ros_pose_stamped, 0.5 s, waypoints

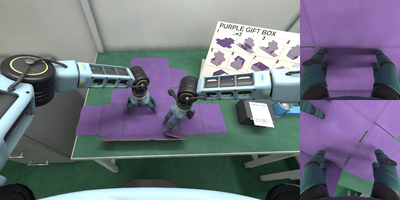R 413 -130 37, 1 -1 -100, 54 -84 2, 112, tips 18 -66 131, 19 66 131, -19 66 131, -19 -67 131. L 480 43 15, 0 0 -100, 0 -100 0, 112, tips 18 66 131, 19 -66 131, -19 -66 131, -19 66 131. Base. Head 0 57. Camera 122 -1 641, 54 0 -84, 0 -100 0
right_pose: {position: {x: 0.4125, y: -0.1297, z: 0.0375}, orientation: {x: 0.959, y: 0.282, z: 0.002, w: 0.008}}
right_gripper: {position: 0.1117}
right_thumb: {thumb_x: 0.0185, thumb_y: -0.0658, thumb_z: 0.1310}
right_index: {index_x: 0.0186, index_y: 0.0658, index_z: 0.1312}
right_middle: {middle_x: -0.0186, middle_y: 0.0659, middle_z: 0.1315}
right_ring: {ring_x: -0.0186, ring_y: -0.0671, ring_z: 0.1309}
left_pose: {position: {x: 0.4800, y: 0.0432, z: 0.0149}, orientation: {x: 1.000, y: 0.001, z: 0.002, w: 0.001}}
left_gripper: {position: 0.1117}
left_thumb: {thumb_x: 0.0180, thumb_y: 0.0665, thumb_z: 0.1310}
left_index: {index_x: 0.0186, index_y: -0.0660, index_z: 0.1309}
left_middle: {middle_x: -0.0186, middle_y: -0.0660, middle_z: 0.1311}
left_ring: {ring_x: -0.0186, ring_y: 0.0662, ring_z: 0.1310}
base: {forward: 0.0000, left: 0.0000, turn_left: 0.000}
head: {pan: 0.002, tilt: 0.996}

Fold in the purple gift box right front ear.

right_pose: {position: {x: 0.4123, y: -0.1298, z: 0.0374}, orientation: {x: 0.960, y: 0.278, z: 0.005, w: 0.008}}
right_gripper: {position: 0.1076}
right_thumb: {thumb_x: 0.0185, thumb_y: -0.0598, thumb_z: 0.1310}
right_index: {index_x: 0.0186, index_y: 0.0598, index_z: 0.1312}
right_middle: {middle_x: -0.0186, middle_y: 0.0599, middle_z: 0.1315}
right_ring: {ring_x: -0.0186, ring_y: -0.0618, ring_z: 0.1304}
left_pose: {position: {x: 0.4803, y: 0.0435, z: 0.0109}, orientation: {x: 1.000, y: -0.001, z: 0.003, w: 0.002}}
left_gripper: {position: 0.1012}
left_thumb: {thumb_x: 0.0183, thumb_y: 0.0655, thumb_z: 0.1309}
left_index: {index_x: 0.0186, index_y: -0.0630, index_z: 0.1323}
left_middle: {middle_x: -0.0186, middle_y: -0.0632, middle_z: 0.1318}
left_ring: {ring_x: -0.0186, ring_y: 0.0639, ring_z: 0.1319}
base: {forward: 0.0001, left: 0.0000, turn_left: 0.000}
